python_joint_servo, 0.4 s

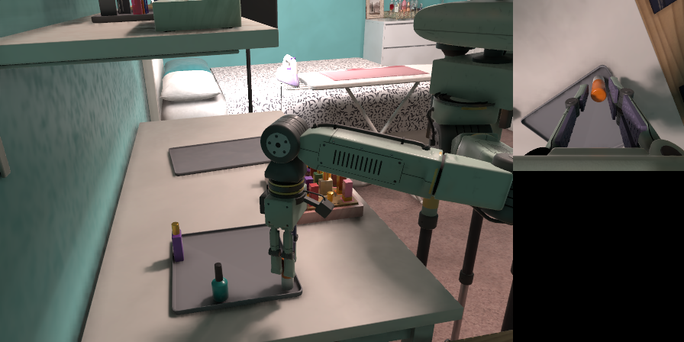R joints -54 97 80 107 -100 -98 0, 700 -2 868, 0 0 -100, 81 58 0, 33. Torso joints 588. Base. Camera 1073 562 1344, -45 -80 -39, -86 50 -4
arm.servo_j([-0.939, 1.701, 1.390, 1.862, -1.750, -1.703, -0.001])
arm.gripper.move(0.033)
torso.move(0.588)
base.move(0.000, 0.000, 0.000)

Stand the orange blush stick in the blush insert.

arm.gripper.move(0.014)
